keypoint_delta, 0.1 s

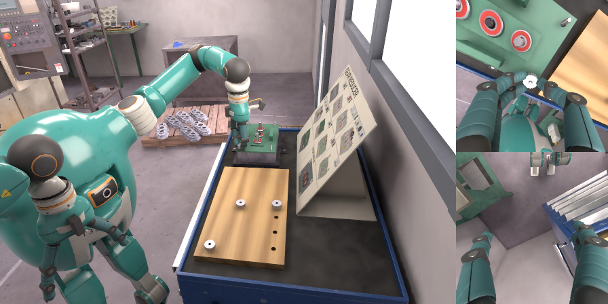R -304 461 388, 0 100 0, 60 0 80, 126, tips 0 -75 146, 12 74 147, -12 74 147. L 1 495 849, 0 100 0, 25 0 -97, 15, tips 0 16 145, 12 -16 146, -12 -15 146. Base. Camera 1534, -4 52 85, 100 8 0

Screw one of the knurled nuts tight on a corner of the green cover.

R500500500i500500500m500500500 L500499500488500514513500487t500485494i500512496m500512495 B500500500
